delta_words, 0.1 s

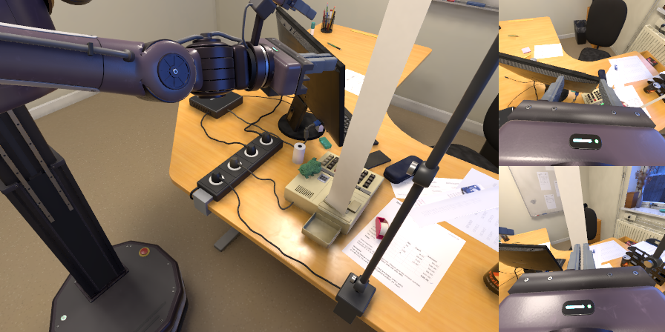R 130 215 484, 89 14 44, 45 0 -89, 5. L 130 221 798, 76 53 37, 44 0 -90, 68. Camera 750, 1 69 73, 100 -1 0

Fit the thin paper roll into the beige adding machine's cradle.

R down 1 open 3 L down 2 near 1
